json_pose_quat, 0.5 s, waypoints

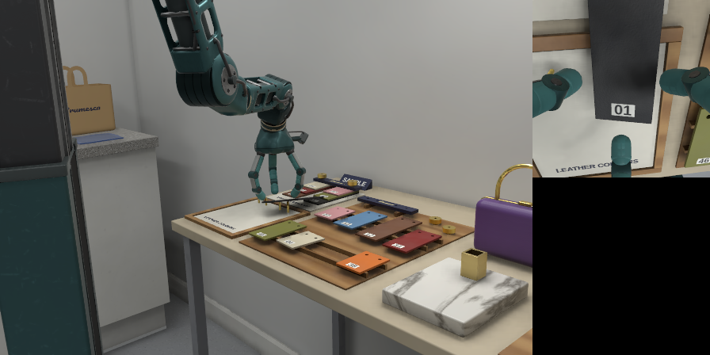R 353 321 857, -1 -12 -99, -17 -98 12, 70, tips 0 -44 153, 37 21 152, -38 22 152. Base. Camera 4 -830 1193, 26 93 -24, 96 -28 -4
{"arm": {"position": [0.353, 0.321, 0.857], "rotation": [0.060, 0.994, -0.087, -0.001], "gripper": 0.070, "thumb": [0.000, -0.044, 0.153], "index": [0.037, 0.021, 0.152], "middle": [-0.038, 0.022, 0.152]}, "base": [0.000, 0.000, 0.000]}

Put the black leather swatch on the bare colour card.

{"arm": {"position": [0.357, 0.326, 0.858], "rotation": [0.142, 0.984, -0.106, -0.006]}}
